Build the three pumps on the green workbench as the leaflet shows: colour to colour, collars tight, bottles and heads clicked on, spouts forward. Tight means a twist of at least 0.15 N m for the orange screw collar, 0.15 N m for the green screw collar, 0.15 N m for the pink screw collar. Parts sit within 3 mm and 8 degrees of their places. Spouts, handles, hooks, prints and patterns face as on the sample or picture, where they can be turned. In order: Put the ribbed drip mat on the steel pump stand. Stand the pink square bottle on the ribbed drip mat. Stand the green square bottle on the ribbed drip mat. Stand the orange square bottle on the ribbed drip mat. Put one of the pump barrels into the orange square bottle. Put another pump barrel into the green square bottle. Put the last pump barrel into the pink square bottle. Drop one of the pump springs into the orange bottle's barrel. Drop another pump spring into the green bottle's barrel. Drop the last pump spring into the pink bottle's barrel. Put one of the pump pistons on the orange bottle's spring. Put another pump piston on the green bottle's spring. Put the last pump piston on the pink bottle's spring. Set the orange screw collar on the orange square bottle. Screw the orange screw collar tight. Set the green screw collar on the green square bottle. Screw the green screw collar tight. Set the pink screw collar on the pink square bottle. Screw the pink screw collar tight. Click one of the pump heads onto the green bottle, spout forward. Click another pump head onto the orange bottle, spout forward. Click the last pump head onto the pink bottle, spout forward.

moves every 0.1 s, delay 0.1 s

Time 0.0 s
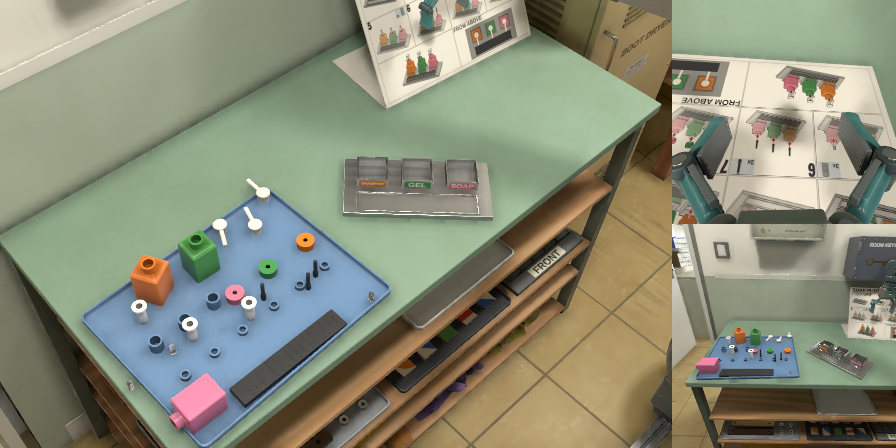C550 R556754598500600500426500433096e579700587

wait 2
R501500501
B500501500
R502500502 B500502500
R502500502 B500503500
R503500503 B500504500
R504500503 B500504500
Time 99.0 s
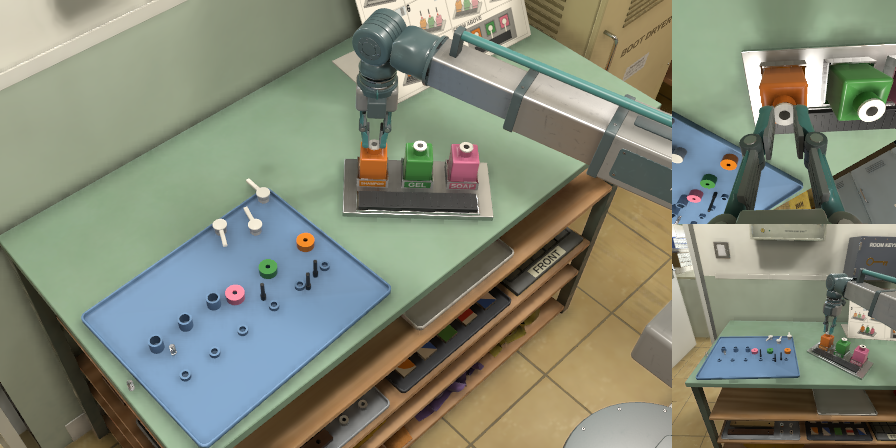C550 R519766522501600500600499496018e540710509

R470494466500488500500
R461502455500484500500
R455507448500482500500
R454509446500481500500
R454509446500481500500
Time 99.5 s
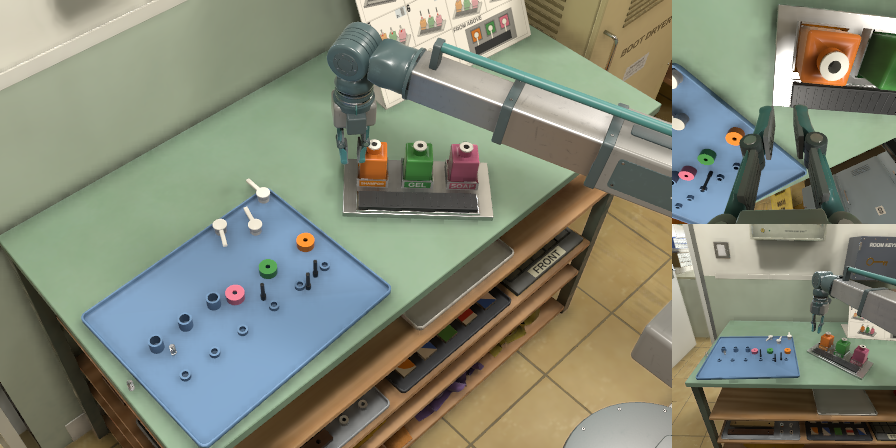C550 R505765506501600500599499516018e526710494

R454509446500481501500
R454509446499482501500
R454509446499482501503
R453509446499481500500
R453509446500481500500
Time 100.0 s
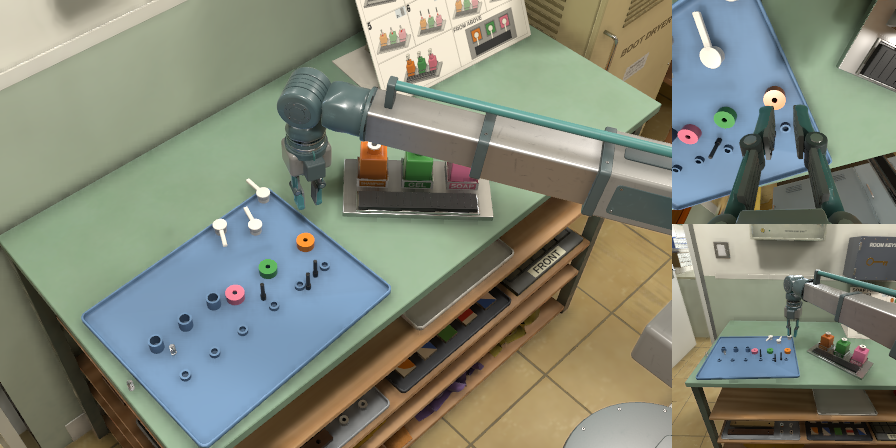C550 R488768486500600500592500539018e512713478

R454509446500481500500
R454509446500481501500
R454509446499481501500
R454508446499482501500
R454508446499482500500
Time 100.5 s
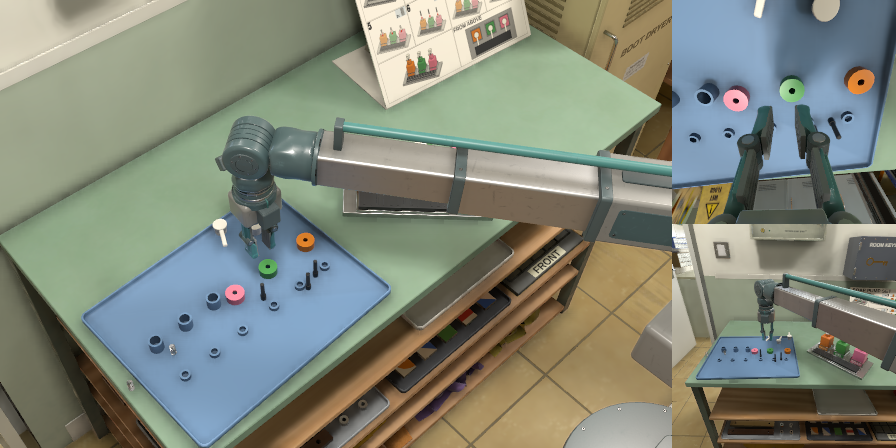C550 R466773461500600500576500565021e489717455

R454508446500482500500
R454509446500481500500
R454509446500481500500
R454509446500481501500
R459511452500483501503
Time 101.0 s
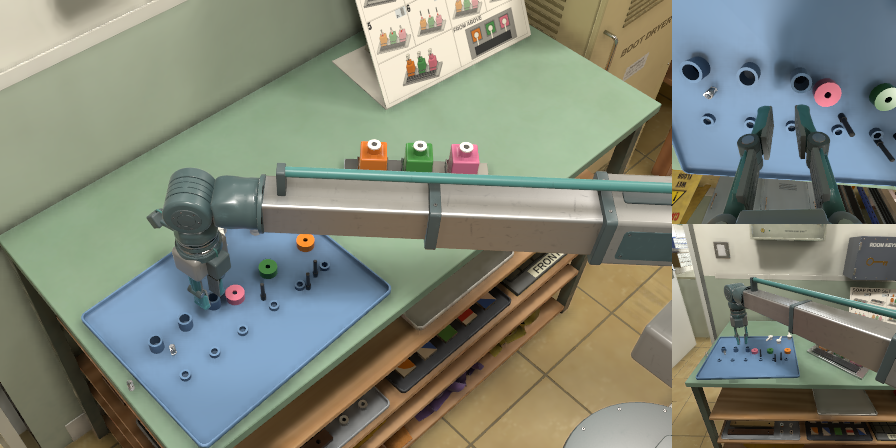C550 R449776440500600500558499582021e474719439

R468514463499487501500
R480513477499492500500
R490508489
hold
hold
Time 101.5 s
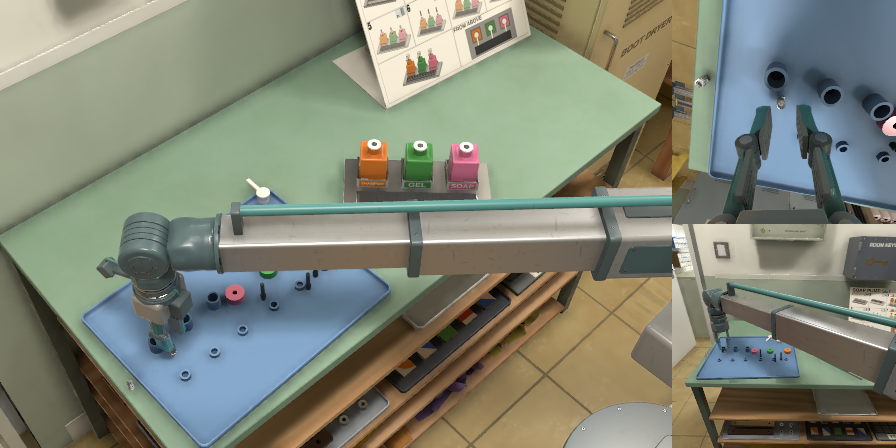C550 R436781426500600500542500591024e461723426

hold
hold
R500500500
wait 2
R500509500
R501517500
R501518500
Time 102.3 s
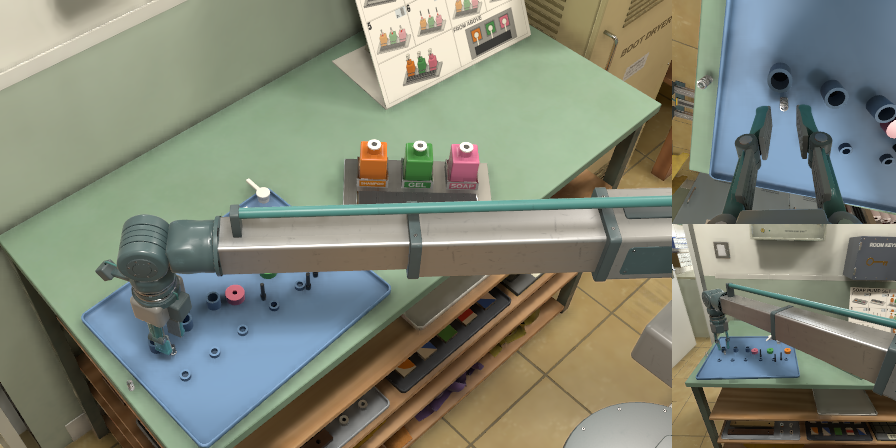C550 R436782425500600500542500591024e461724426

R500514500
hold
hold
hold
R500500500500500500485
hold
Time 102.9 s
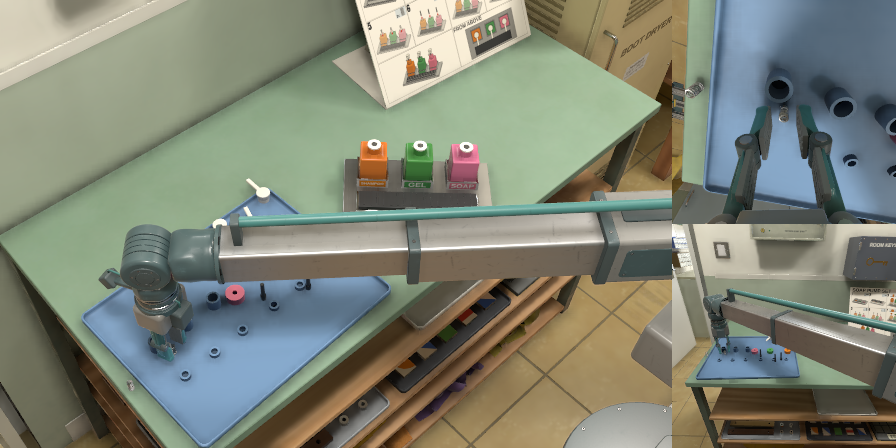C550 R436786425500600500542500591024e461729426

hold
hold
hold
R500500500500500500497
hold
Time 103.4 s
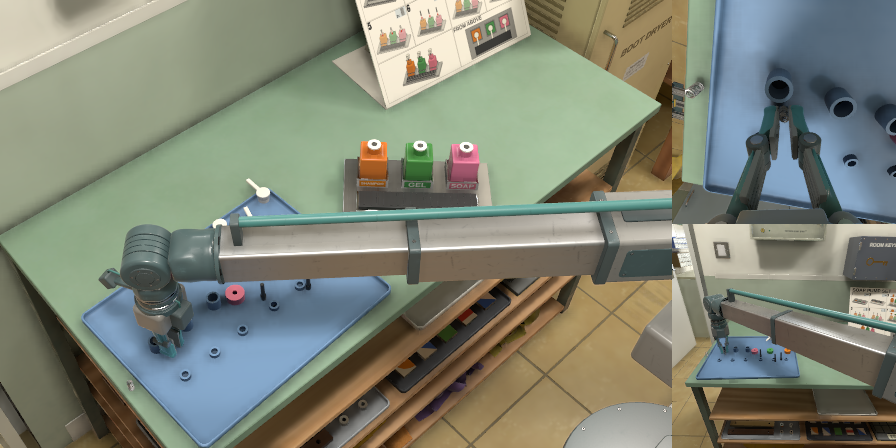C550 R436787425500600500542500591009e461729426

hold
R501493500
R502482501
R510474509500501500500
R524474522500503500500
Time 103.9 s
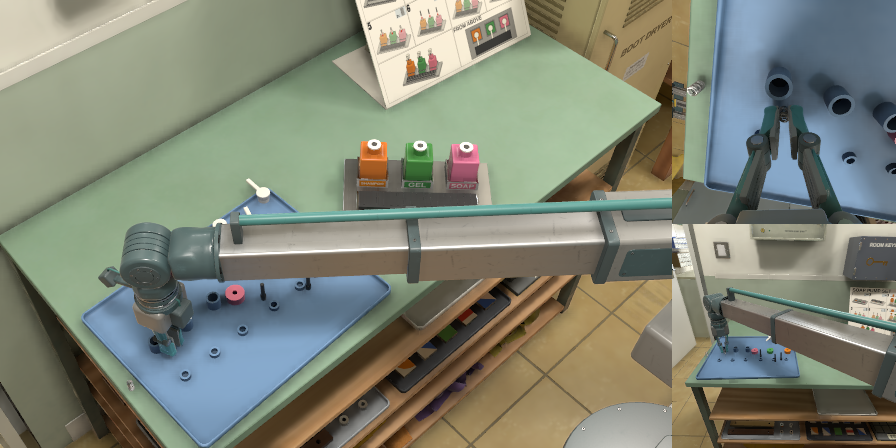C550 R436784425500600500542500591009e462727426

R537479535500505500500
R546483543500507500500
R550487546500507500500
R551490546500507500500
R551491547500507500500
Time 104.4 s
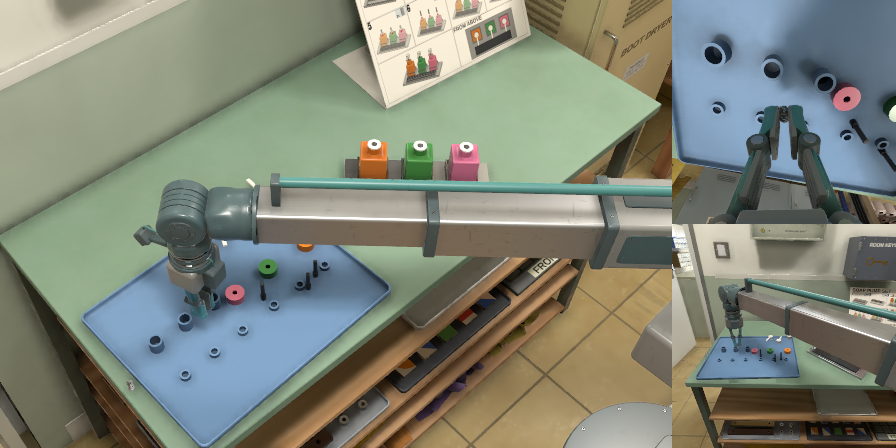C550 R453775441500600500549500587009e480718442

R550491547500508500500
R550490547501508500500
R550490547501507500500
R551490546500507499500
R551490546500507499500
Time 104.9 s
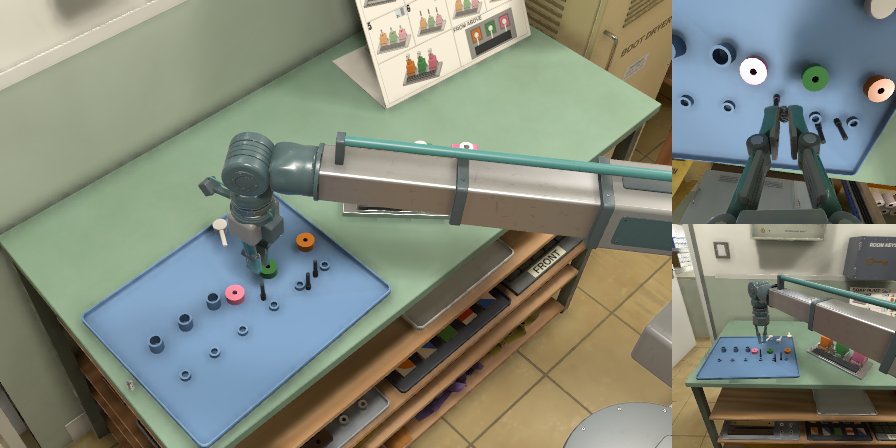C550 R472771459499600500558501582009e497715455

R551491546500507499500
R550491546500507500500
R550490547500507500500
R550490547501508500500
R551490547501508500500
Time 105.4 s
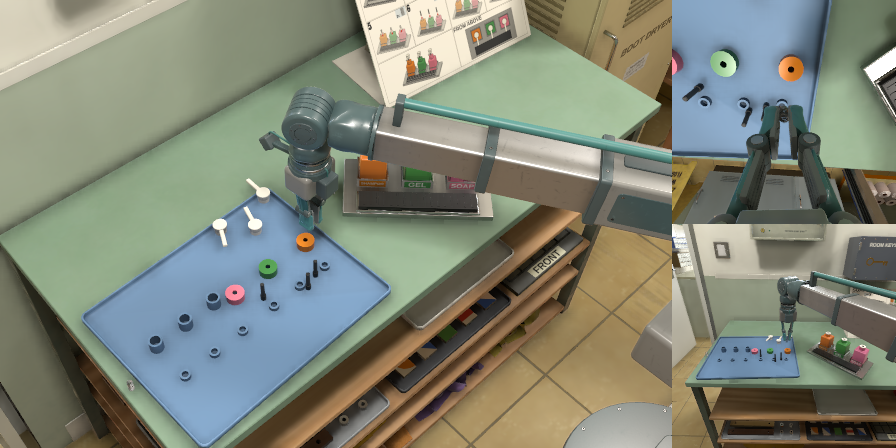C550 R493767478499600499566501575009e518712472

R551490546501507499500
R551490547500507499500
R550491547500507499500
R550491547500507500500
R551490546500507500500
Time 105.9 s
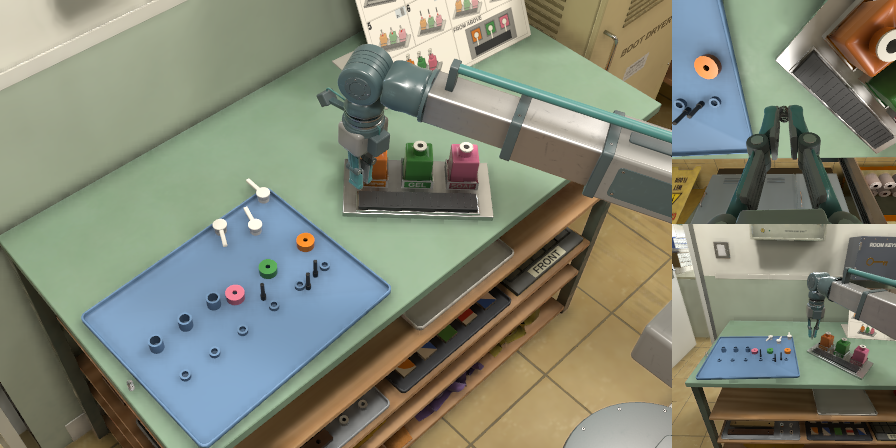C550 R515763498500600500574500568009e538708488

R551490546500507500500
R551490546501508500500
R544495541501507500500
R533502531
R520507519500503499500
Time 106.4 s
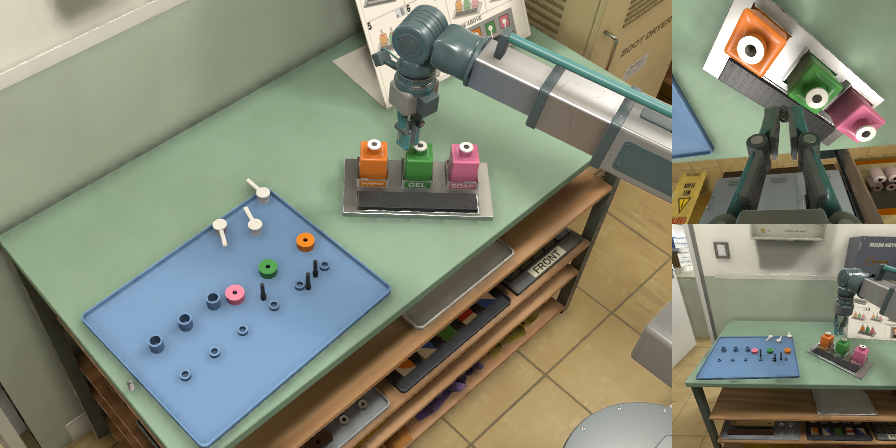C550 R537759519499600500581501559009e560705506

hold
hold
hold
hold
R500502499
R500503499501500499500
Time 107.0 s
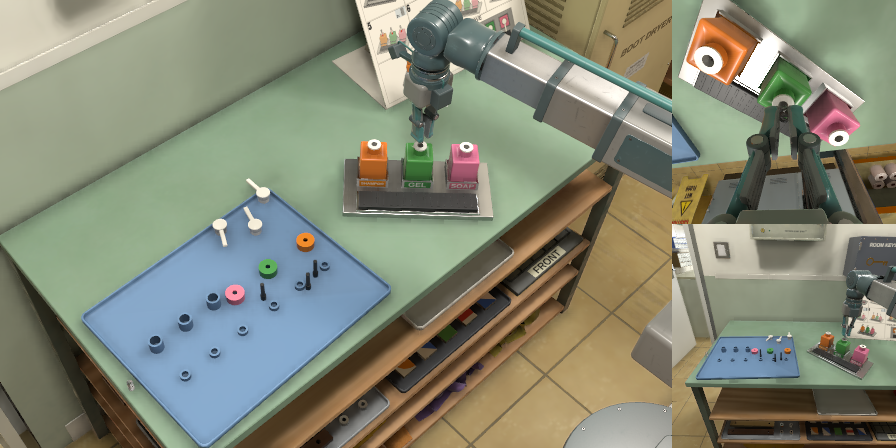C550 R541761522500600500582500557009e561707508

R500504499
R499504500
R500504500
R500505500
R500509500
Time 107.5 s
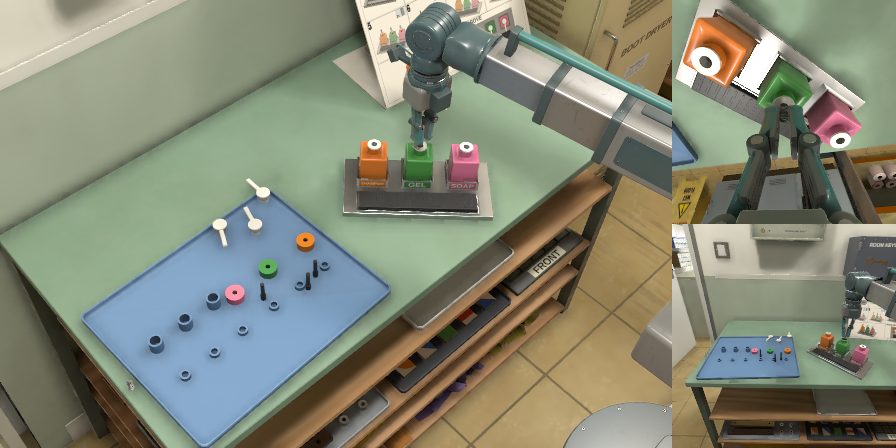C550 R541763522501600501582499557009e561708507

R500513500
R500511500
hold
hold
hold
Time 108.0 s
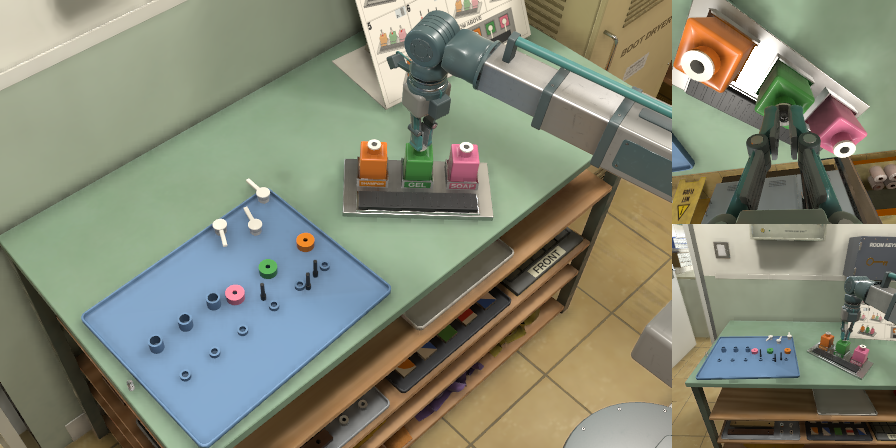C550 R541766522501600501582499557009e561711507

R500500500500500500509
hold
hold
hold
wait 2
R499499499
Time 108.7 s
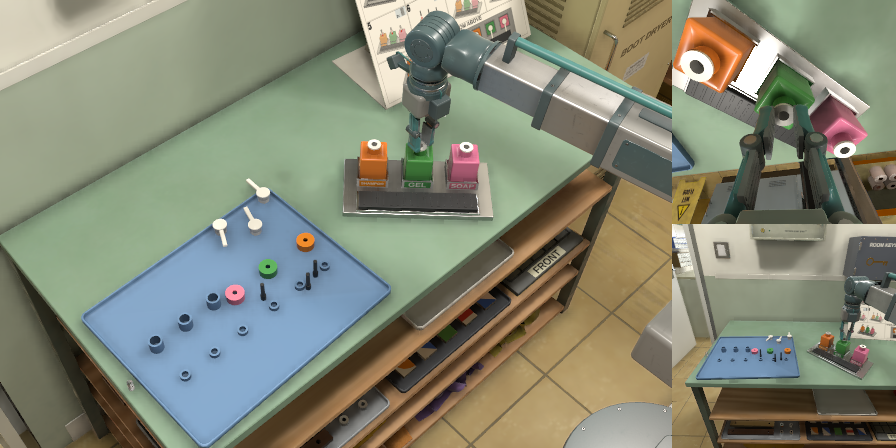C550 R541766522501600501582499557018e561711507

R494493495500502500500
R487488488500504500500
R473490475500509500500
R461497463500513500500
R452504455500516500500
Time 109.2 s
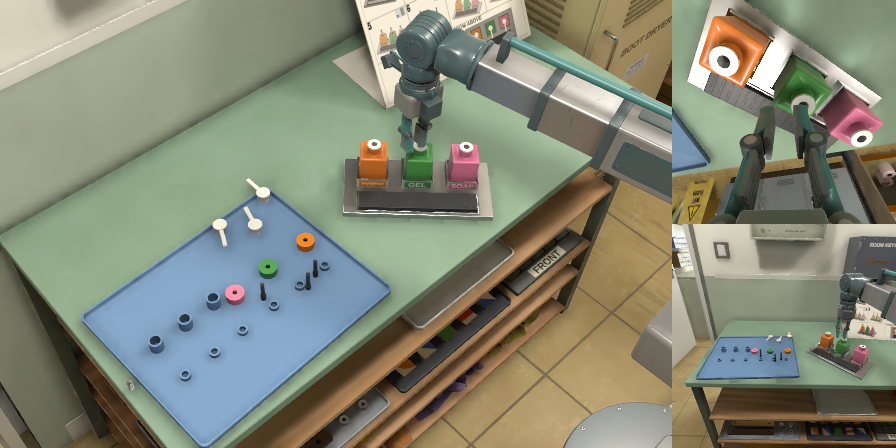C550 R533764515501600501587499550018e554709502

R449507452500518500500
R449507451500518501500
R449507451500518501500
R449507451500518501500
R448508451499518500503
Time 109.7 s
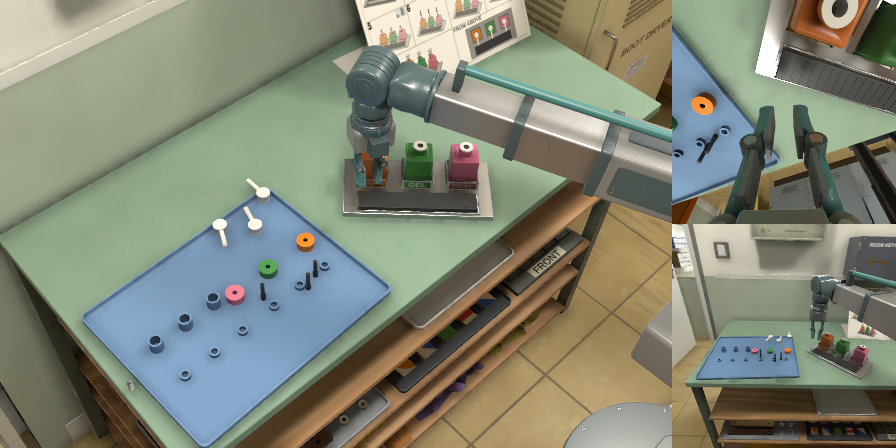C550 R514766497501600501596499529018e539711488

R448508451499518500500
R448507451499518500500
R449507451500518501500
R449507451500518501500
R449507451500518501500
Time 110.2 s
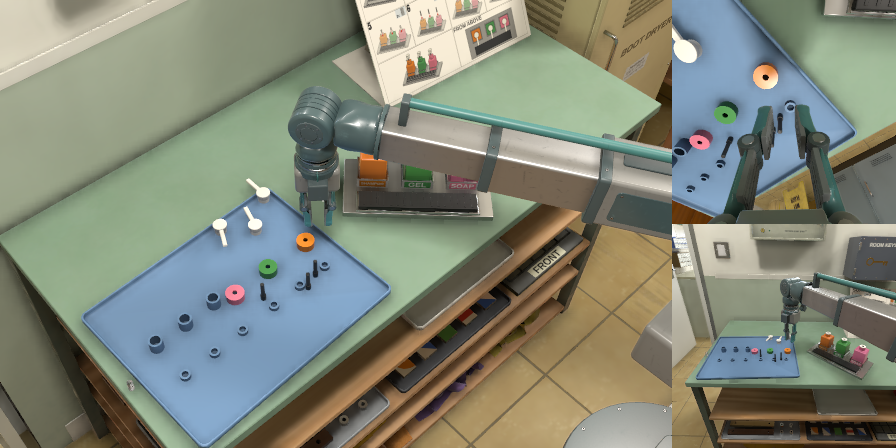C550 R490770474501600501600499500021e514714468

R448507452500518500500
R448507452500518500500
R448508452499518500500
R448508451499518501500
R449507451499518501500
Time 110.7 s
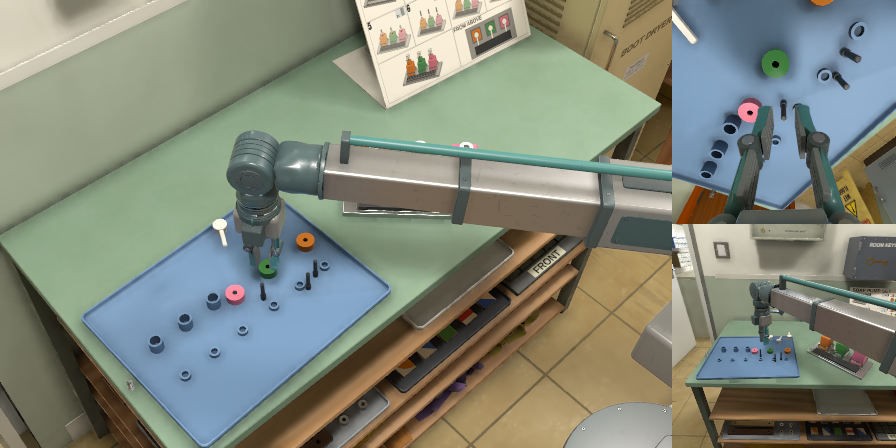C550 R470772456501600500597499477021e497716454

R449507451500518501500
R449507451500518500500
R448507451500518500500
R448507452500518500500
R448507451500517501500
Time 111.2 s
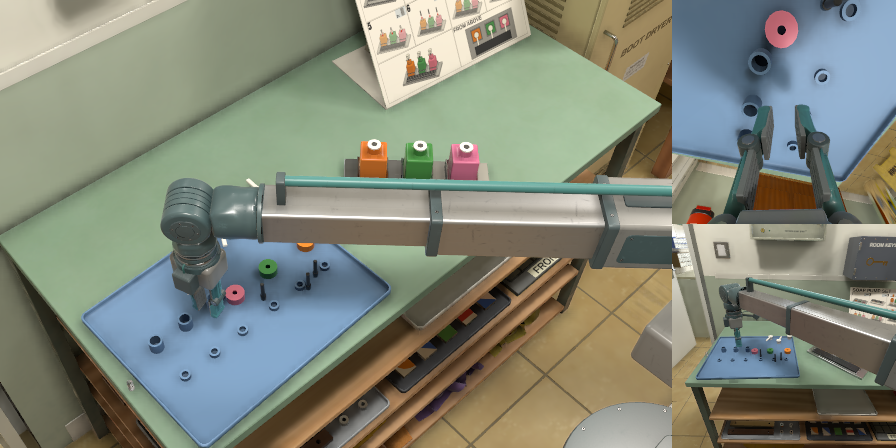C550 R449775435501600500588500452021e476718436

R449508451500517501503
R449508452500518501500
R451508453499517500500
R459511462499514500500
R470513472499510500500
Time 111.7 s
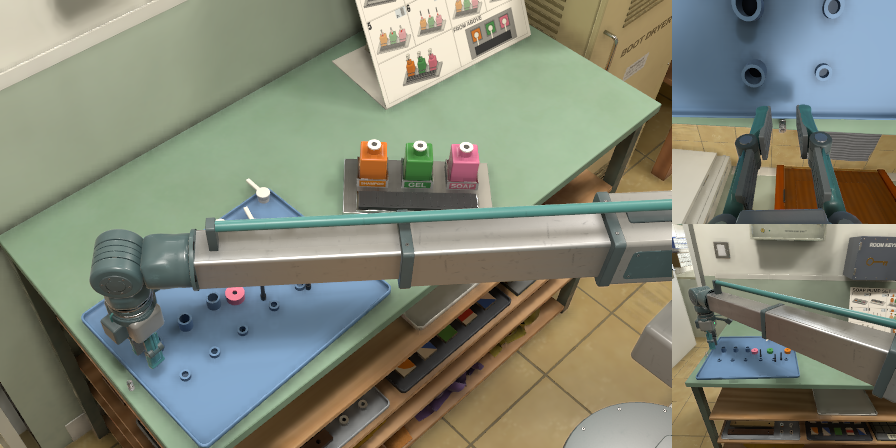C550 R426779413500600500572500430024e451722415

R483511485500506501500
hold
hold
R500500499
hold
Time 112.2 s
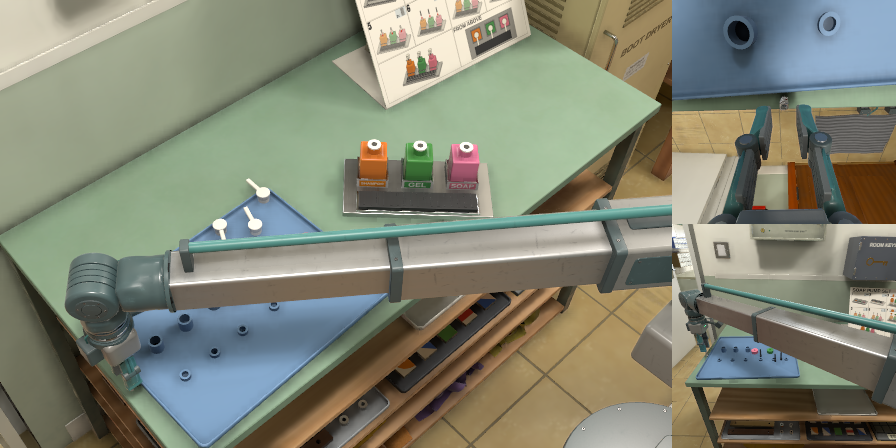C550 R421782410500600500568500426024e447725412

hold
R500508500
R500516500
R500518500
R500513500
R500507500
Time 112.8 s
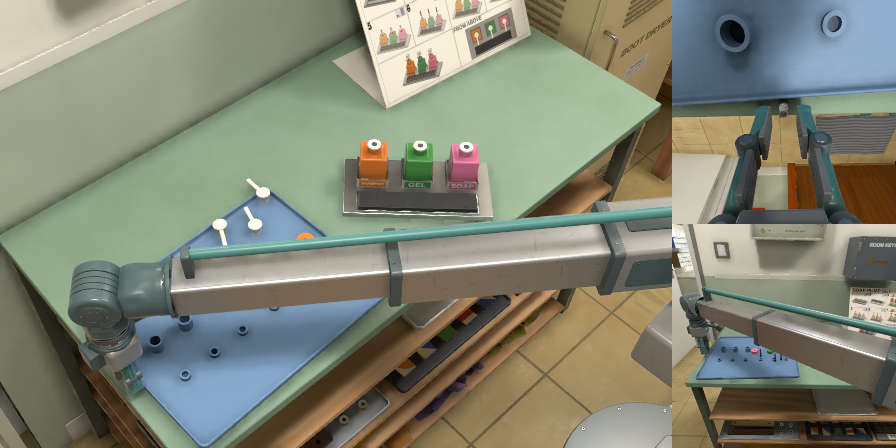C550 R421786409499600500568500426024e447728412

hold
hold
R500500500500500500485
hold
hold
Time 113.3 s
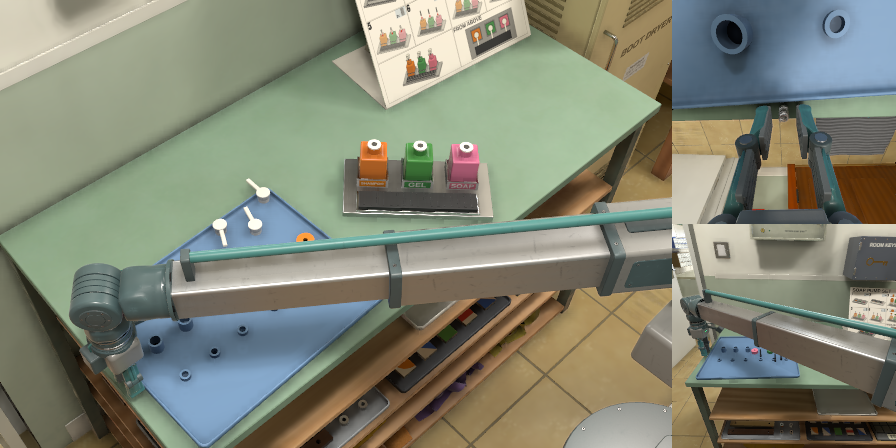C550 R421788409500600500568500427022e447730412

hold
hold
R500500500500500500497
hold
hold
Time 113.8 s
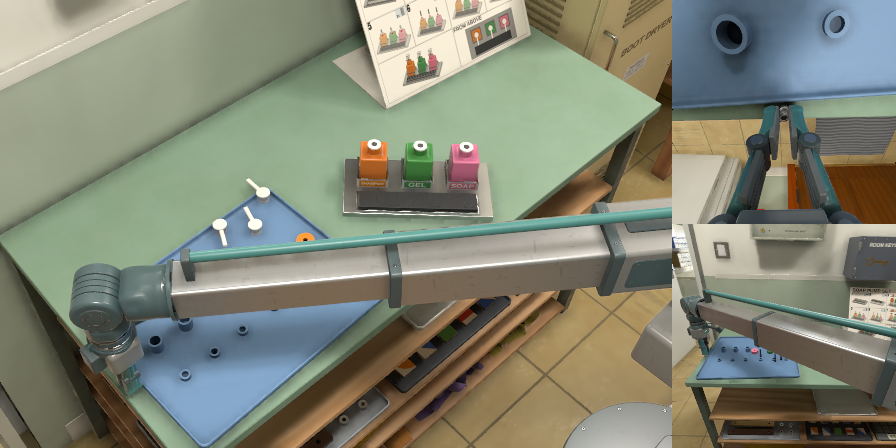C550 R421787409500600500568500426009e447730412

R501493500
R502482501
R511474509
R526474521
R541480533
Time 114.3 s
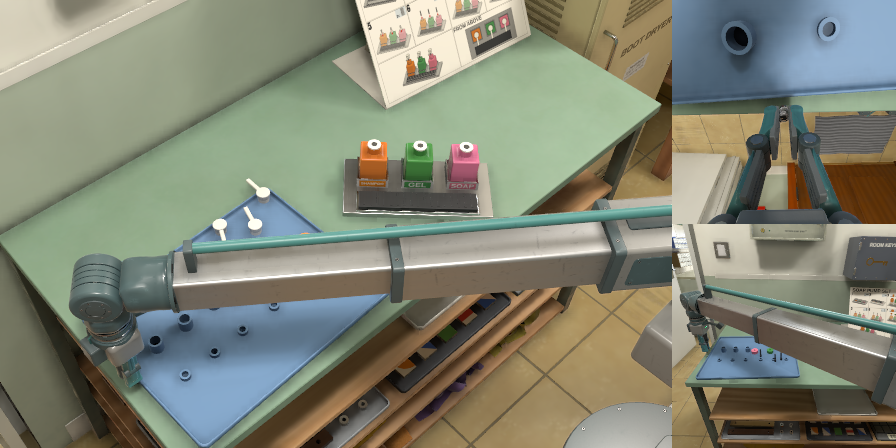C550 R423782411500600500568500427009e448725412

R550485540
R554489543
R554491543
R554492543
R554492543
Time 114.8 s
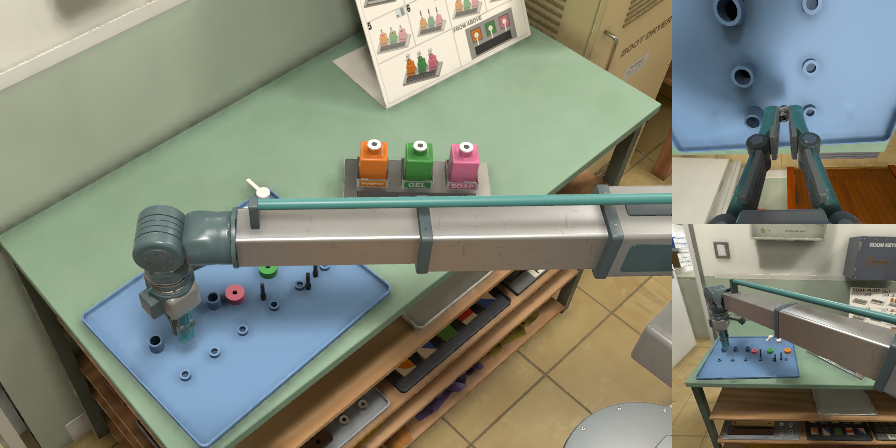C550 R444776428499600500568500426009e467719426

R555492543
R555492543
R555492543
R554492543
R554492544
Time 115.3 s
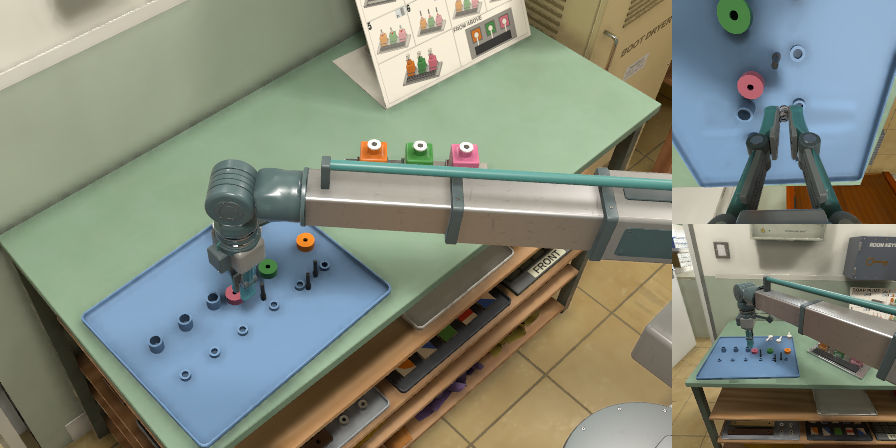C550 R467773446499600500568500426009e490717442

R554492543
R555492544
R555492543
R555492543
R554492543
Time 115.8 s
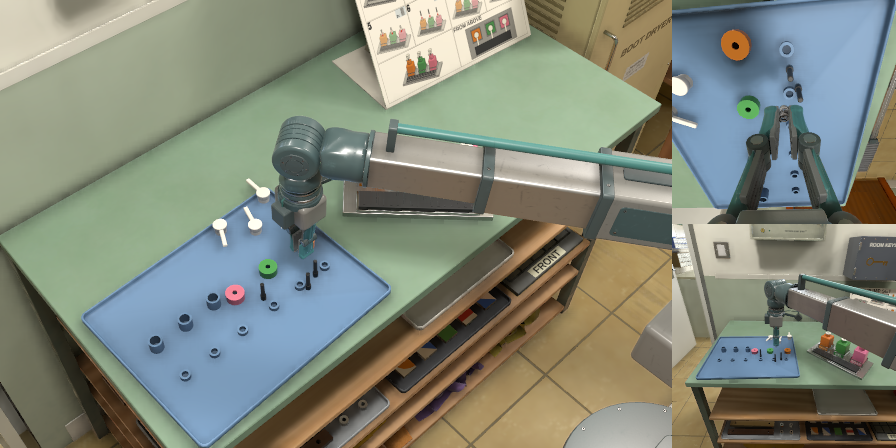C550 R490769464499600500568500427009e513714458

R554492543
R554491543
R555491543
R555492543
R555492543
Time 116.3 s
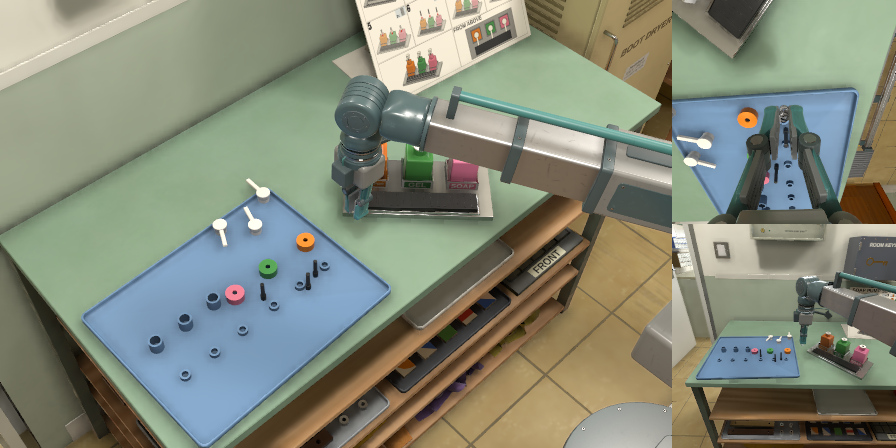C550 R513765482499600500568500427009e535711473

R554492543
R554492543
R554492543
R555492543
R555492543
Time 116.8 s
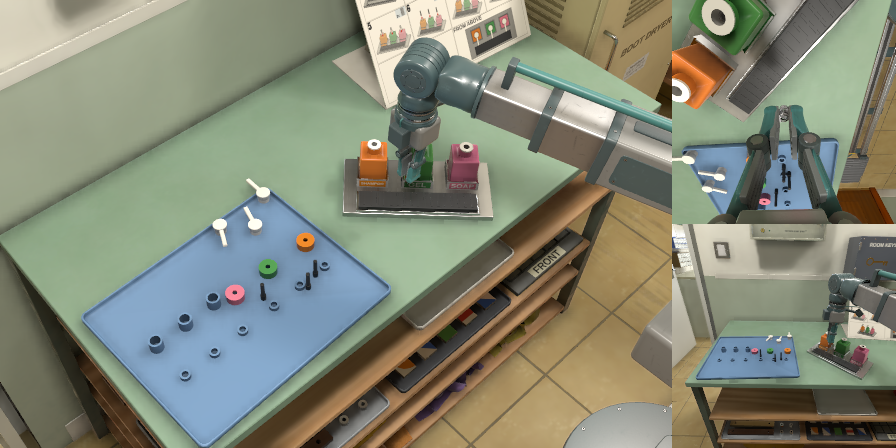C550 R536762501499600500568500427009e557708488

R554492543
R554492543
R548496538
R537503529
R522508518
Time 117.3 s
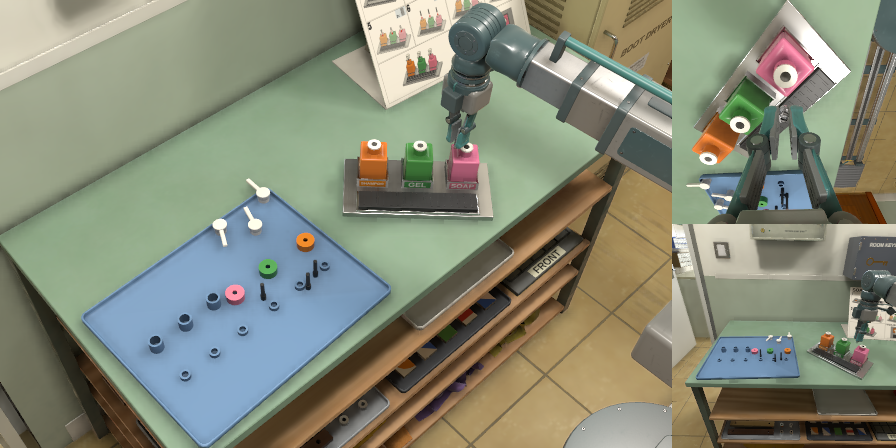C550 R558759518499600500568500427009e577705502

R510507509
hold
hold
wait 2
R500501499
R500502499499500500500
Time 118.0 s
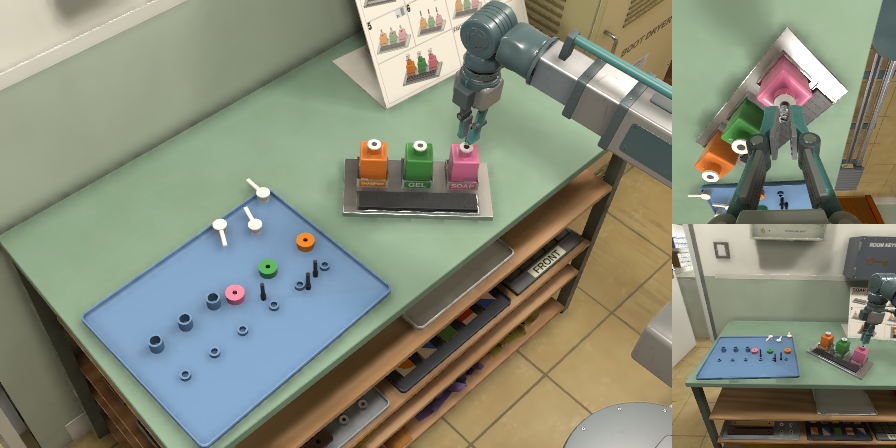C550 R562761521500600500568500427009e582707505

R500504499
R500504500
R500504500
R500505500
R500509500
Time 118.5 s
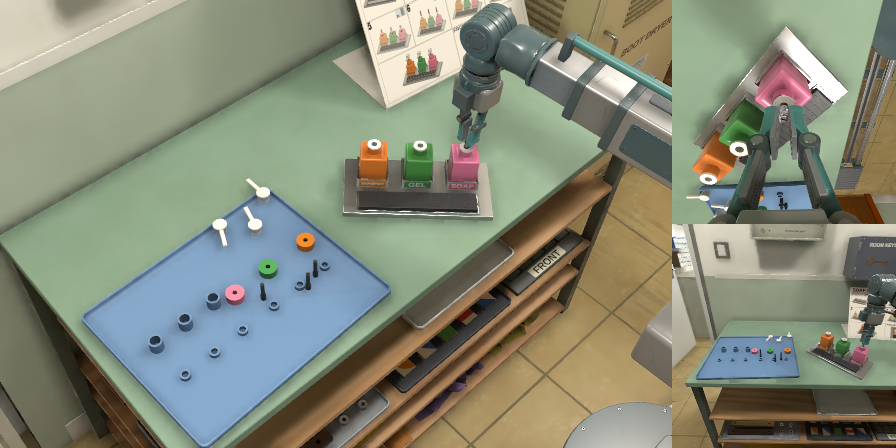C550 R562763521500600499568500427009e582708506

R500513500
R500511500
hold
hold
hold
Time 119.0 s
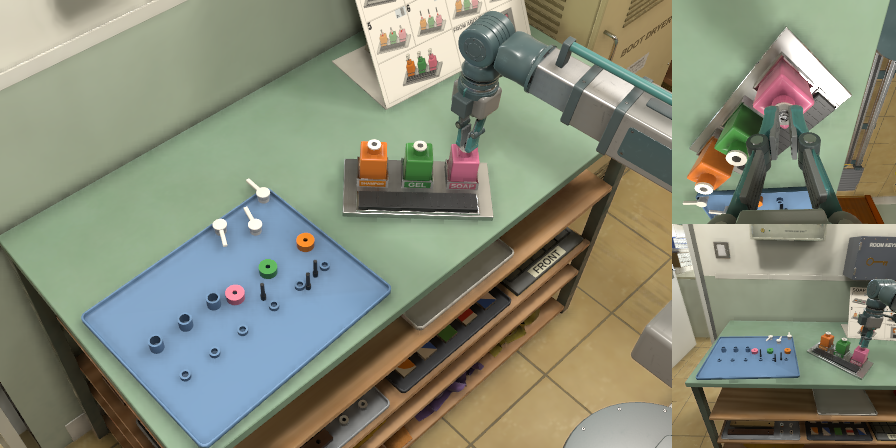C550 R562766521500600499568500427009e582711506

R500500500500500500509
hold
hold
hold
R499499499
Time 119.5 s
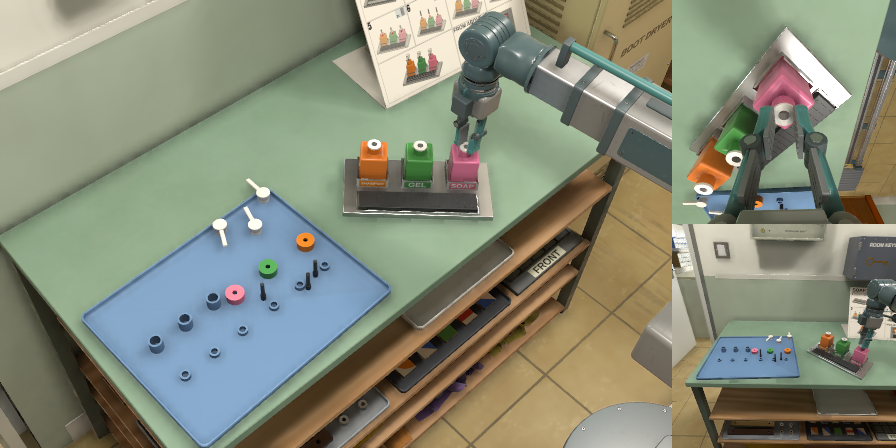C550 R562766521500600499568500427018e582711506

R495493495
R488488489
R473490478
R460498468
R451505460
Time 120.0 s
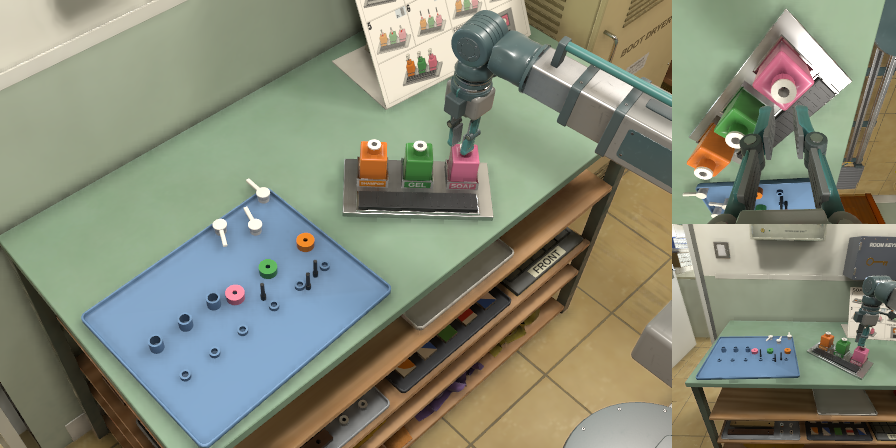C550 R557763517500600499568500427018e578709503

R447508457
R447508456
R447508456
R447508456
R446508456500500500503
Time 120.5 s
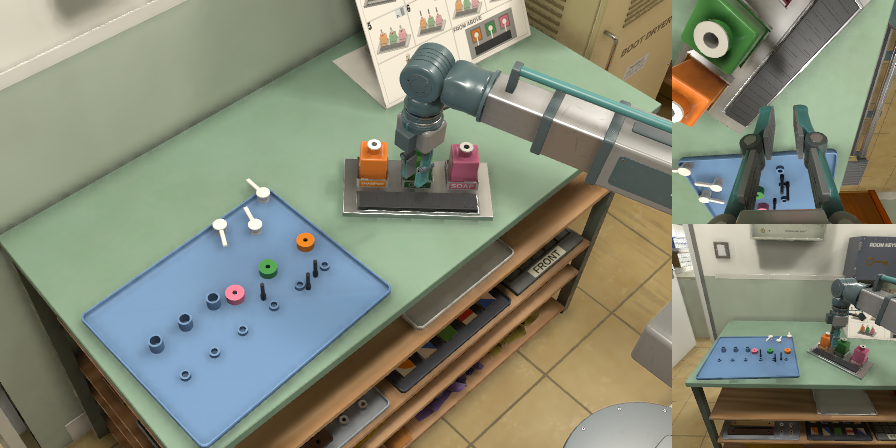C550 R535767499500600500568500427018e559711489

R446508455
R446508455
R447508456
R447508456
R447508456
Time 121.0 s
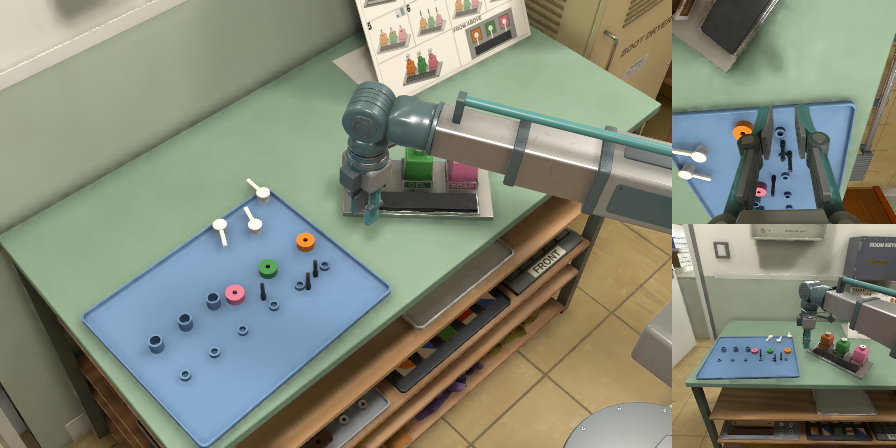C550 R512770480500600500568500426021e538714474

R449509457
R459511466
R471513476
R484511487
R493506494
